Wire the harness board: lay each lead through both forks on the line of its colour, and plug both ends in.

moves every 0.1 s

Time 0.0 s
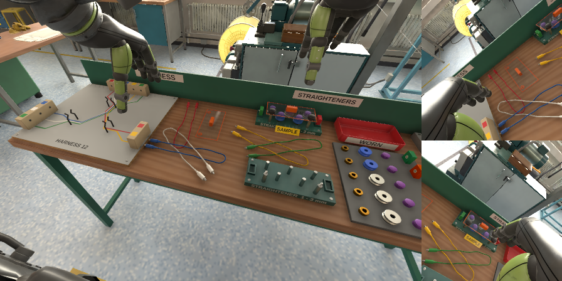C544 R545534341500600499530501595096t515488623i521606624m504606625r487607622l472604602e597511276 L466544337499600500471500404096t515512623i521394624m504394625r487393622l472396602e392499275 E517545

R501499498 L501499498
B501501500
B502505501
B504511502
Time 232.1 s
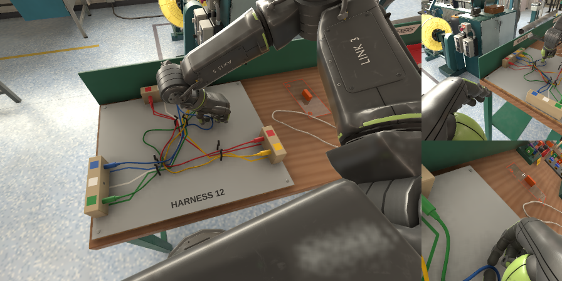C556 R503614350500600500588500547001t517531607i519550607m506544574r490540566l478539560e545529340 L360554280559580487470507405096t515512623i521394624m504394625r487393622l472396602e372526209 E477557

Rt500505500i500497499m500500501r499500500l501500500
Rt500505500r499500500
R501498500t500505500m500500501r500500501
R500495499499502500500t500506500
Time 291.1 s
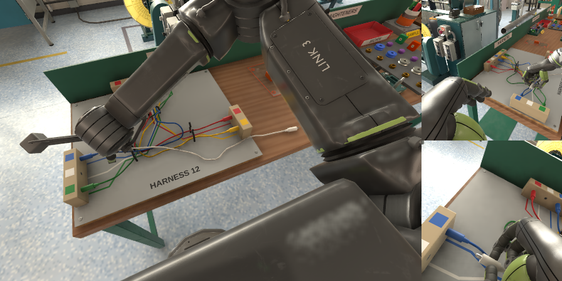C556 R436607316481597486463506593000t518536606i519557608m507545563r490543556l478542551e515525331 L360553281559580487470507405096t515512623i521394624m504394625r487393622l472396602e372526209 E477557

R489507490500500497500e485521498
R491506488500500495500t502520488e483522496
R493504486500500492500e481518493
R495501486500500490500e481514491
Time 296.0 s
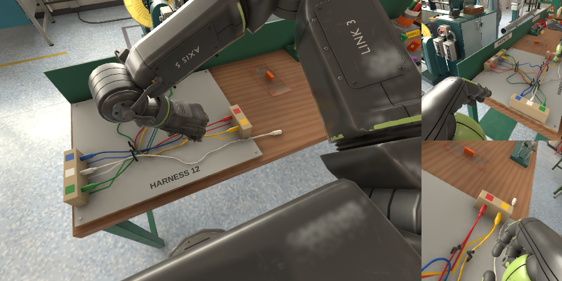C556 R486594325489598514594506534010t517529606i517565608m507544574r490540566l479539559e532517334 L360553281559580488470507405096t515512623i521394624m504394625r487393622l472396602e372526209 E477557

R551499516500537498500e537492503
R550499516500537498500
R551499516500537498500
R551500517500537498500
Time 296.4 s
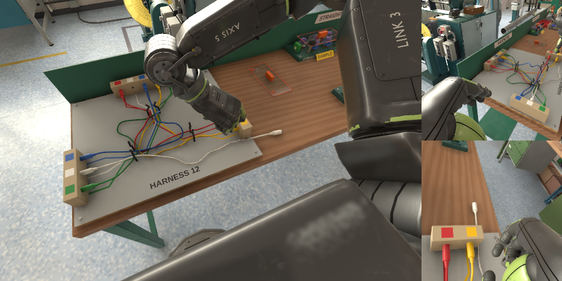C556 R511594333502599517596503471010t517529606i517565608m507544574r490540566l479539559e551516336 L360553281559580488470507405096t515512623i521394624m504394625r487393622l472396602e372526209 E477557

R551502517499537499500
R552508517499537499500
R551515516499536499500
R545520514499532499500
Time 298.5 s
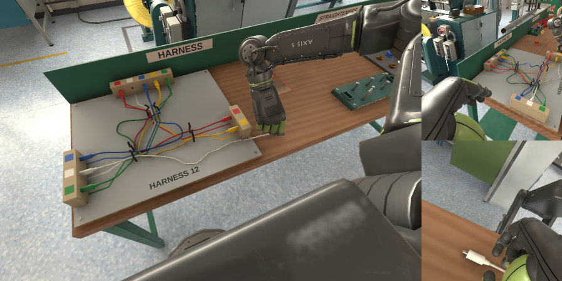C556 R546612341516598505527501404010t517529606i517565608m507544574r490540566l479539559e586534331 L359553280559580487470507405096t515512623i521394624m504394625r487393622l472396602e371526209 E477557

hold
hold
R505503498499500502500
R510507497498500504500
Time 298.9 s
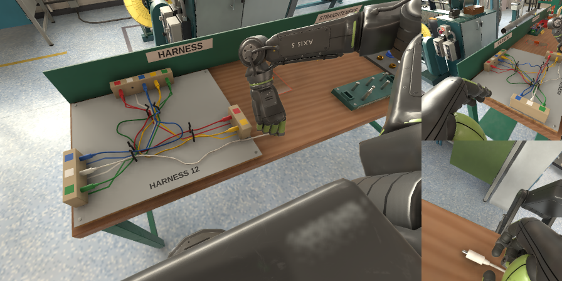C556 R546613341515599505527501404010t517529606i517565608m507544574r490540566l479539559e587534331 L359553280559580487470507405096t515512623i521394624m504394625r487393622l472396602e372526209 E477557

R512512496498499506500
R512515496498499506500
R508513498e509512496
R504508499e504511499
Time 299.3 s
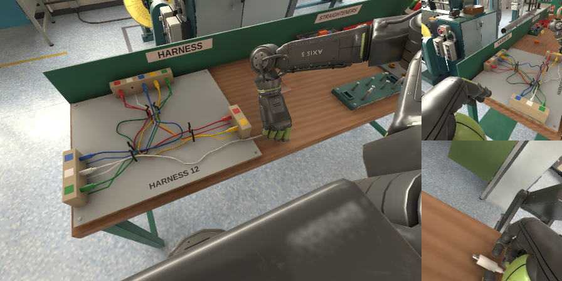C556 R550618339508600502527500404010t517529606i517565608m507544574r490540566l479539559e592538328 L359553280559580488470507405096t515512623i521394624m504394625r487393622l472396602e371526209 E477557

R501503500
hold
R501500499
hold
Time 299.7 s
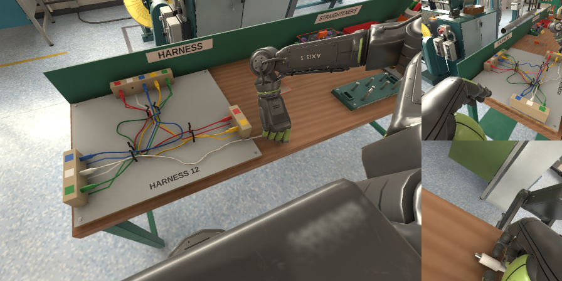C556 R550620339508600502527500404010t517529606i517565608m507544574r490540566l479539559e592540328 L359554280559580487470507405096t515512623i521394624m504394625r487393622l472396602e371526209 E477557

hold
hold
Rt500505500i501495500
hold
R501500500i501495500
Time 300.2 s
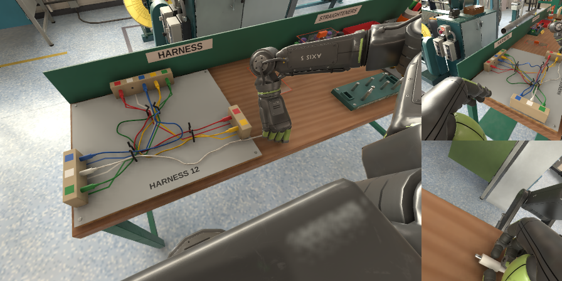C556 R550620339508600502527500404006t517532606i518562608m507544574r490540566l479539559e592540328 L359554280559580487470507405096t515512623i521394624m504394625r487393622l472396602e371526209 E477557

Ri500495500
Rt500501500i500495500
Rt500498500i500499500
Rt501507496i502492495m500500499r500500499l500500499
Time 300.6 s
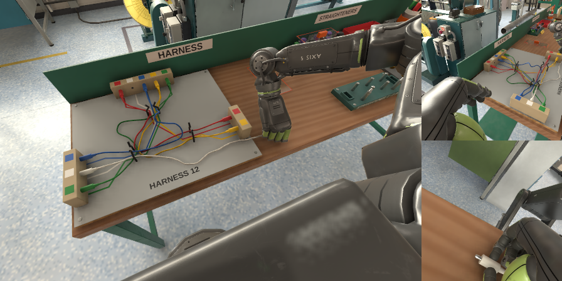C556 R550620339508600502527500404003t517533607i518558609m507544574r490540566l479539559e592540328 L359554280559580487470507405096t515512623i521394624m504394625r487393622l472396602e371526209 E477557

Rt502517490i503485489m500500497r500500497l501500497
Rt503523485i504480485
Rt503521487m500500497r500500497
Rt503522486i504478485m500500497r500500497l501500497
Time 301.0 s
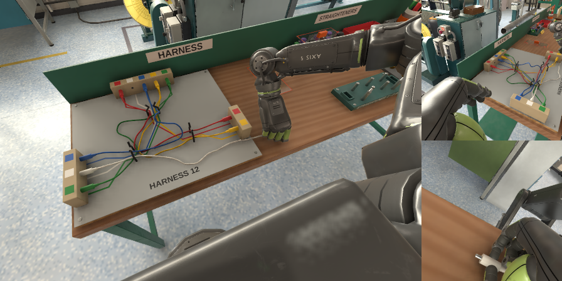C556 R550620339508600502527500404000t518536605i519557607m507544571r490540563l479539557e592540328 L359554280559580487470507405096t515512623i521394624m504394625r487393622l472396602e371526209 E477557

Rm500500497r500500497
R501495499m500500497r500500497
R501488499m500500497r500500497l500500498
R499477498500499500500
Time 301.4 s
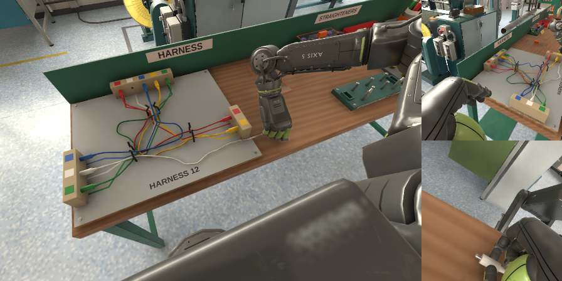C556 R550618339508600502527500404000t518536606i518556608m507544567r491540560l479539554e593539328 L359554280559580487470507405096t515512623i521394624m504394625r487393622l472396602e371526209 E477557

R495466496500498500500i505478483m500500497r500501498l500501498
R488457492500496499500
R479452487501493498500
R470451482501489497500m500501498r499501499l500501499
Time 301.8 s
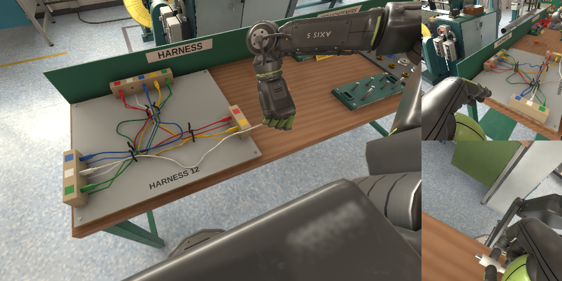C556 R544600336509599504534500406000t518536606i519556608m507544564r491540558l479540552e591533328 L359554280559580487470507405096t515512623i521394624m504394625r487393622l472396602e371526209 E477557

R464454478501487496500e466472512
R460460476501485496500e458469512
R457465474502481497500r500501499l500501499
R453471472502477498500e441467507
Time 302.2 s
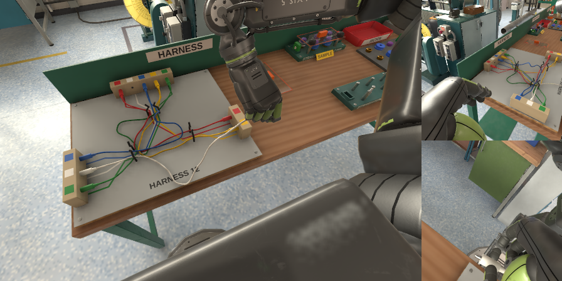C556 R527582327514599509555500417000t518536606i519556608m507545563r490541557l479541551e574520333 L359553280559580487470507405096t515512623i521394624m504394625r487393622l472396602e371526209 E477557

R450479470501473498500e433468503
R449486470501470498500r500502499e430481501
R448492471501468499500e428491498
R448500475501467500500e429497492
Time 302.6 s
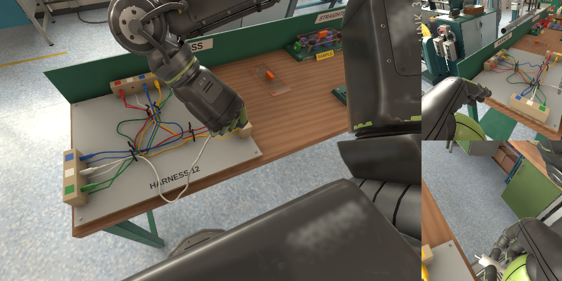C556 R504575315511598517586499449000t518536606i519556608m507545563r490543556l478542551e544511333 L360554281559580487470507405096t515512623i521394624m504394625r487393622l472396602e372526209 E477557

R448508479502466500500
R452514483503467500500
R457517487503470500500
R467516492502477500500e461520492
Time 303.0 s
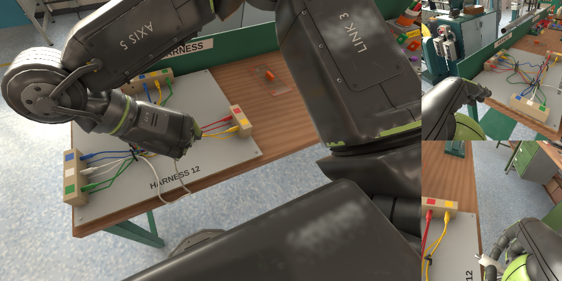C556 R484579309503597523600499490000t518536606i519556608m507545563r490543556l478542551e517513327 L360553281559580487470507405096t515512623i521394624m504394625r487393622l472396602e372526209 E477557

R479511495502484501500e476525499
R490506498501491502500e488519501
R497502499
hold
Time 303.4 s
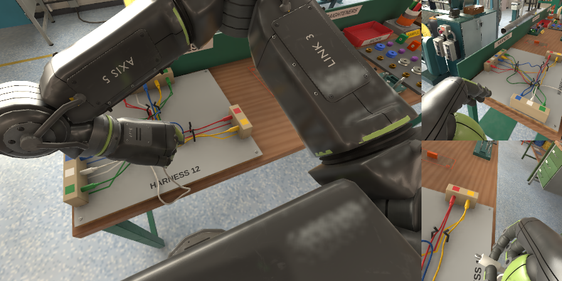C556 R475584307497597525599500511000t518536606i519556608m507545563r490543556l478542551e511521327 L360553281559580487470507405096t515512623i521394624m504394625r487393622l472396602e372526209 E477557

hold
hold
hold
hold
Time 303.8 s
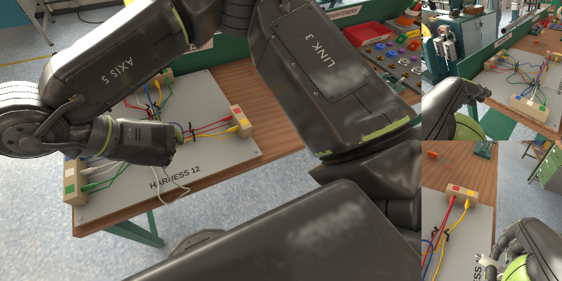C556 R475584307497597525599500511000t518536606i519556608m507545563r490543556l478542551e511520327 L360553281559580488470507405096t515512623i521394624m504394625r487393622l472396602e372526209 E477557

hold
B502500503
B512500513
B525500527
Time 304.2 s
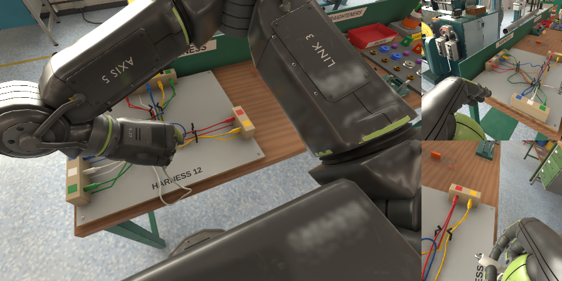C556 R475584307497597526599500511000t518536606i519556608m507545563r490543556l478542551e510521329 L360553281559580488470507405096t515512623i521394624m504394625r487393622l472396602e371526211 E477557

B535501538
B536501540
B530501533
R502499498 B517500518
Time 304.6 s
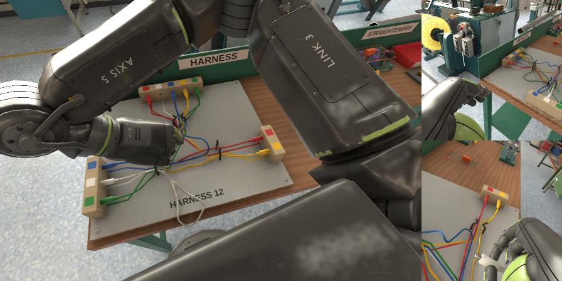C557 R475584306497597524599500511000t518536606i519556608m507545563r490543556l478542551e513520324 L360554280559579487470506405096t515512623i521394624m504394625r487393622l472396602e373526207 E477557

hold
hold
Rt503521486i505478482
hold
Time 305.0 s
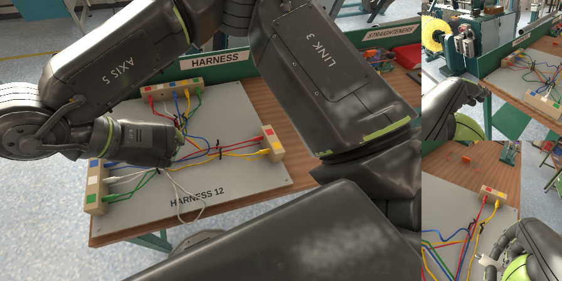C556 R475583306497597526599500512000t518536606i519556608m507545563r490543556l478542551e511520328 L360552280559580488470508405096t515512623i521394624m504394625r487393622l472396602e372526209 E477557

hold
hold
hold
hold
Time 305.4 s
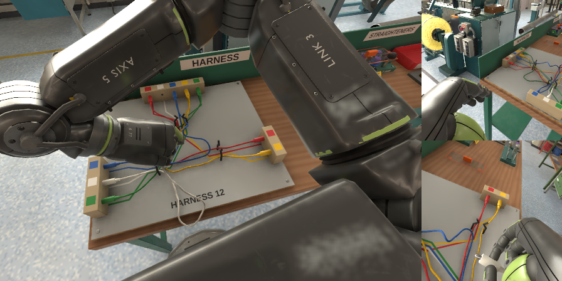C556 R475584307497597525599500511000t518536606i519556608m507545563r490543556l478542551e511521327 L360553281559580487470507405096t515512623i521394624m504394625r487393622l472396602e372526209 E477557

hold
hold
hold
hold
